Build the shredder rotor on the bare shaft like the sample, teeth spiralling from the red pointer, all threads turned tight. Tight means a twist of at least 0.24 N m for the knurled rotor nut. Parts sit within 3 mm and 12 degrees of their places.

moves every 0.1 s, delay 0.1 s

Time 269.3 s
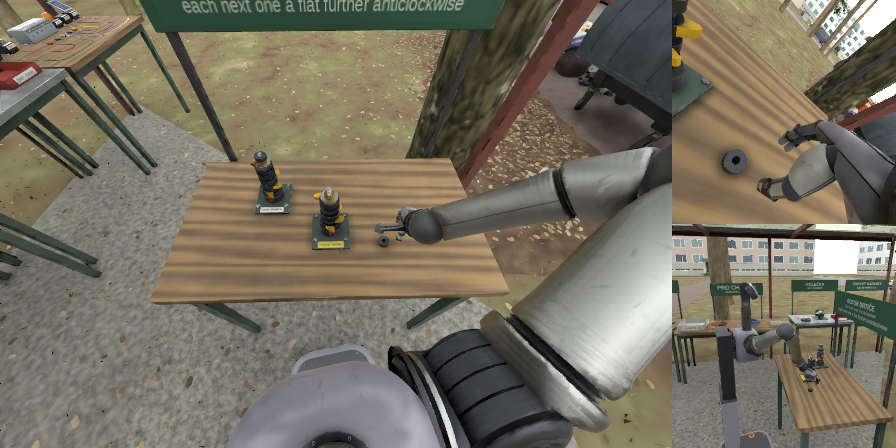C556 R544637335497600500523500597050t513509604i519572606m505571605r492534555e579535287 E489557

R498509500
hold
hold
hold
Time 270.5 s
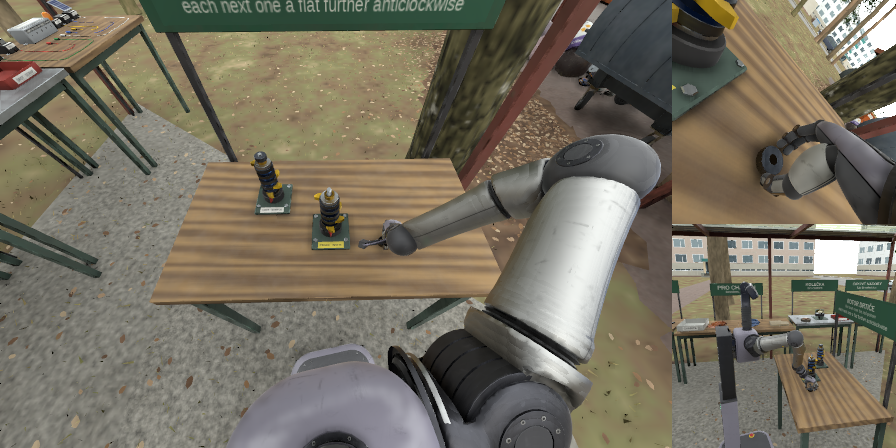C556 R535652337500600500519500598037t513515604i519566605m505565605r492533555e572547300 E489557

Ri500495500m500496500
Rt500501500i500495500m500496500
R499499500t500498500i500498500m501495500
Rt500503500m500499500
Rt501510498i500497499m500498499r500500498
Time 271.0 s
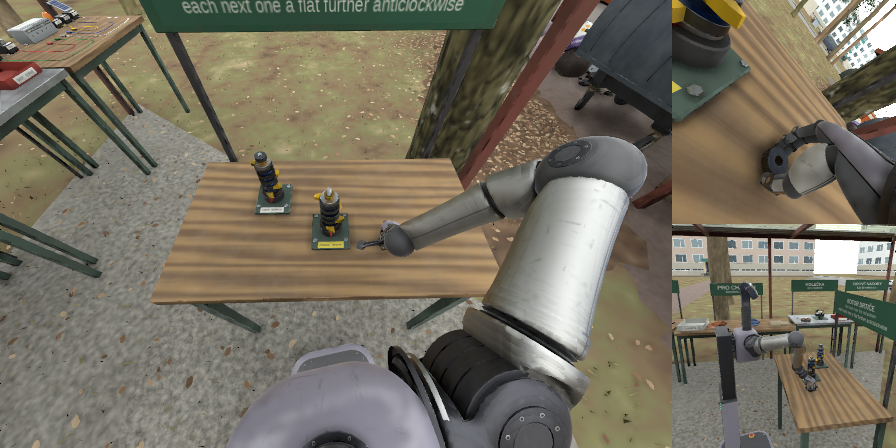C556 R534652337500600500519500598033t513515604i520561606m505560605r492534555e572548301 E489557

Rt501516497i500494499m500496498
Rm500495498r500500497
R499498499i499492498m500493498
R499489499t501513497r500500498
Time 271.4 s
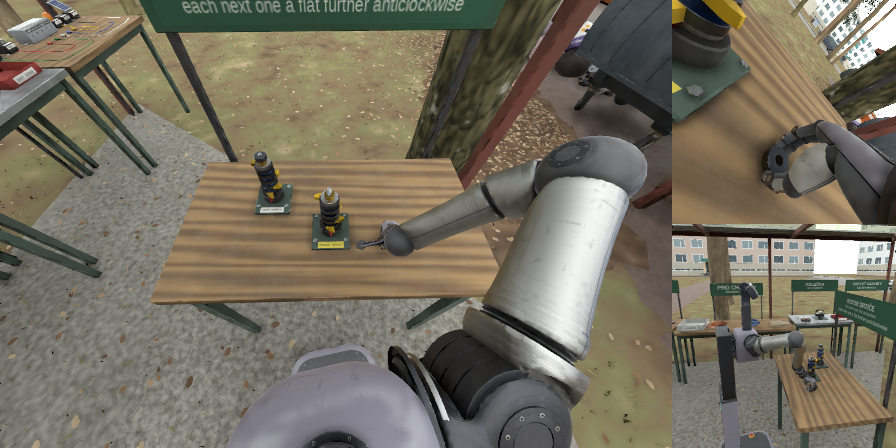C556 R534652337500600500519500598030t513519604i520561605m505561605r492534553e572548301 E489557

R497478500500501500500r500500498
R493461500500503500500r500500498
R487448501500506500500e493461482
R478439502500509500500r500500498e485457481
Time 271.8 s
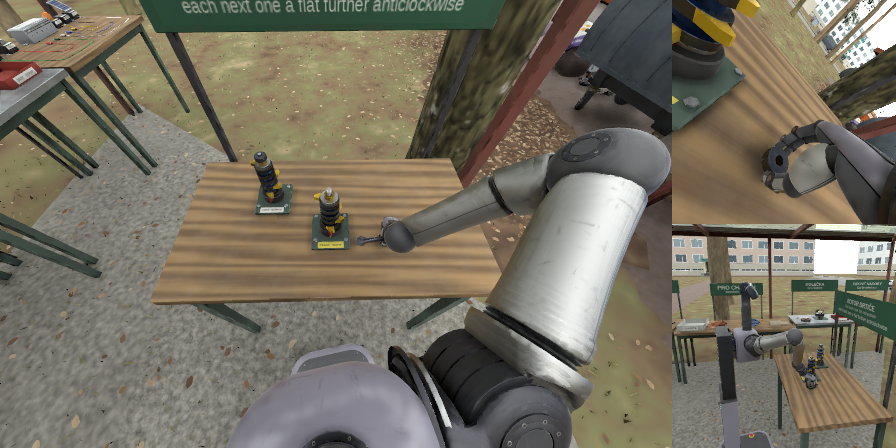C556 R533644337500600500521500598029t513519604i520560605m505561605r492534550e571539297 E489557

R470437503500511500500e478458483
R463439505500511500500
R458442507500508501500r500501498
R454445509500502501500
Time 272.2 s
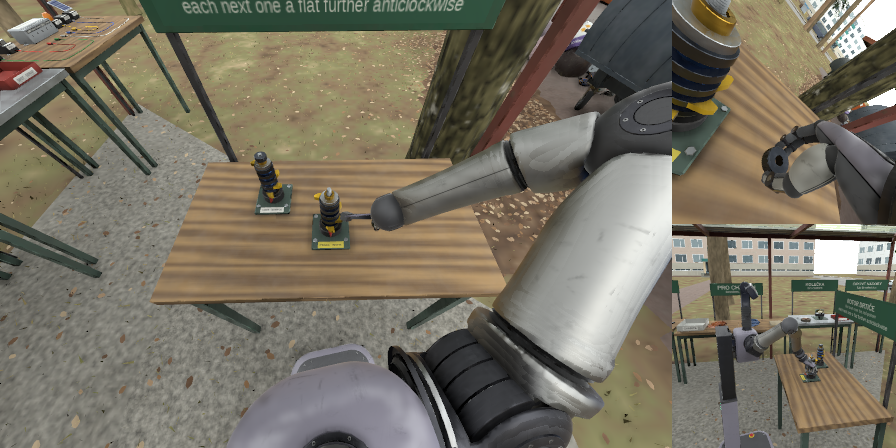C556 R523622339499600501533500594029t513519604i520560605m505561605r492534549e562525291 E489557

R452447511500496501500
R449452514500491500500
R449458517500489499500r500501500
R452469517500490499500
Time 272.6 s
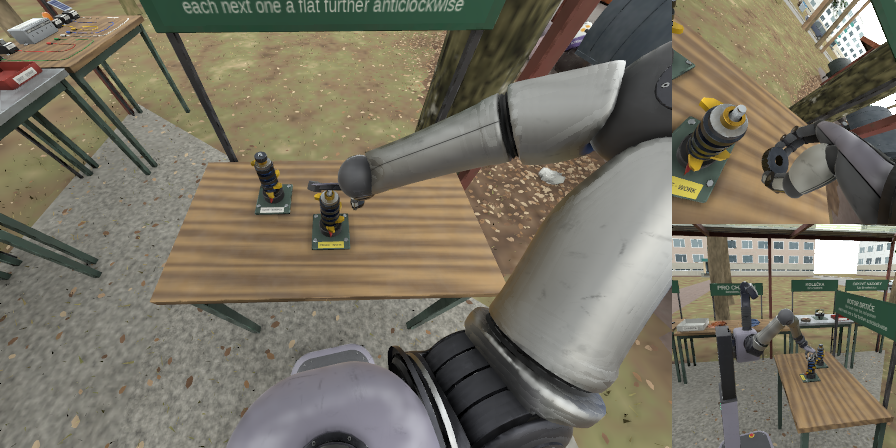C556 R506605343499600501529500596029t513519604i520560605m505561605r492535547e553518289 E489557

R460480516500492499500
R472494512500495500500
R483503507500497500500
R492505503
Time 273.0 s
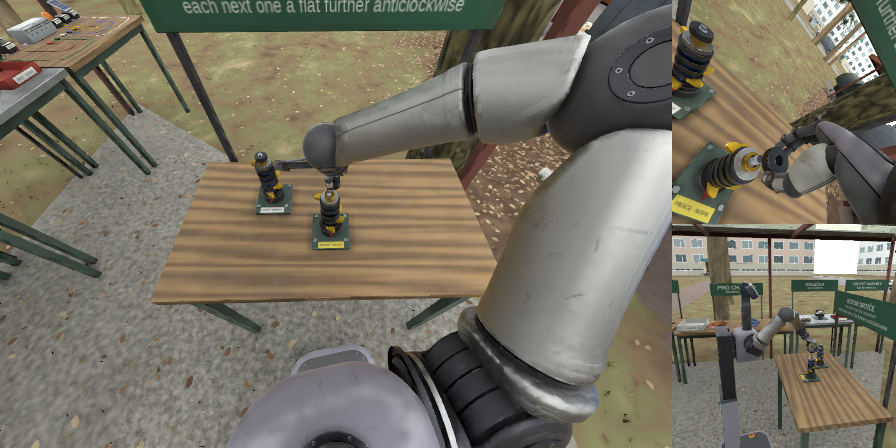C556 R494599349500600500520500598029t513519604i520560605m505561605r492536547e546519292 E489557

hold
hold
R499500499
hold
hold
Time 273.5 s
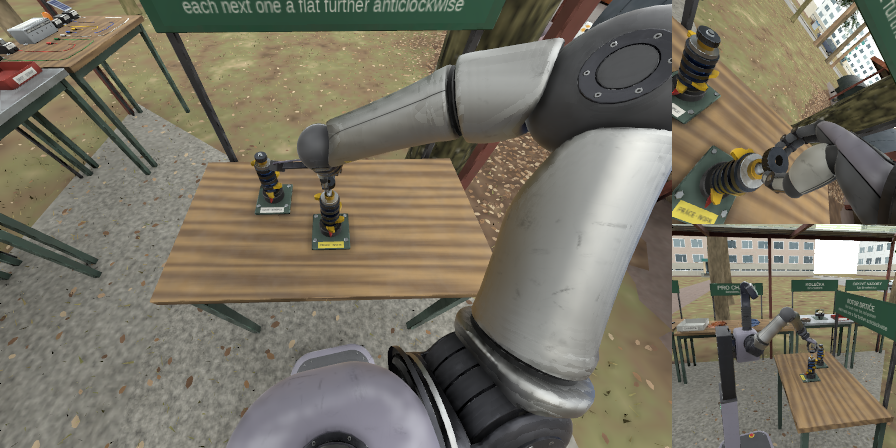C556 R492600349500600500519500598029t513519604i520560605m505561605r492536547e545519293 E489557

R499502499
R499505498
R499507498
R499507499
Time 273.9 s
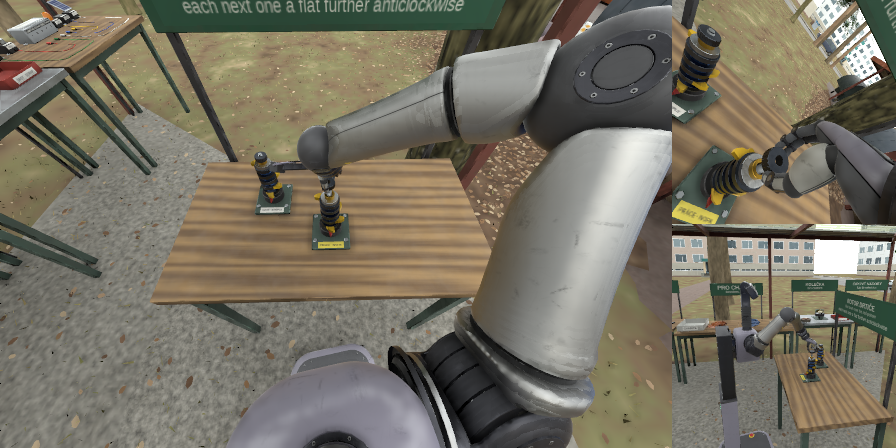C556 R492601349500600500519500598029t513519604i520560605m505561605r492536547e545520293 E489557

R499506499
R499506499t502514497i499493499
R500508499
R500510499
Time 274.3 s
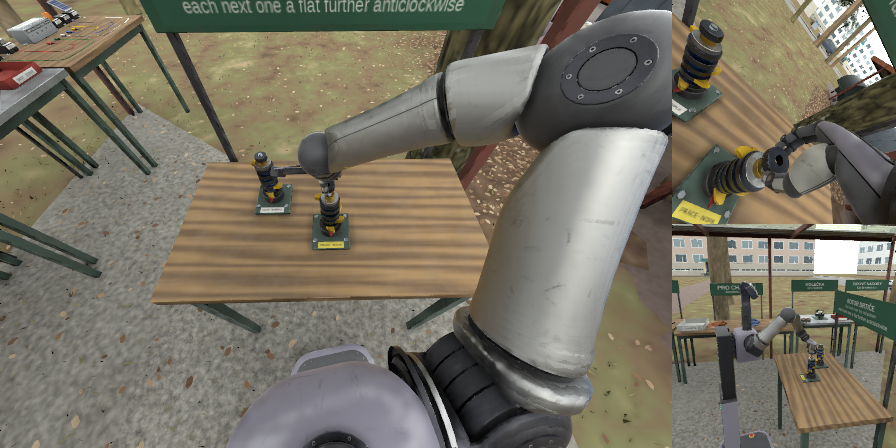C556 R492603349500600501519499598029t513519604i520561605m505561605r492536547e544520294 E489557

R500510499499500500500
hold
hold
hold
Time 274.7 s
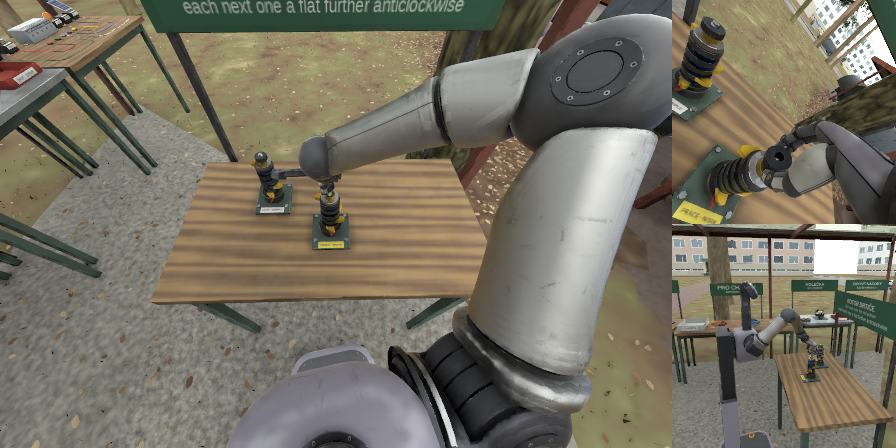C556 R492605349500600500519500598029t514519604i520561605m505561605r492536547e544521295 E489557

R500504500499525500500
R500504500499550500500
R499504500500567499500
R498503500500572499500
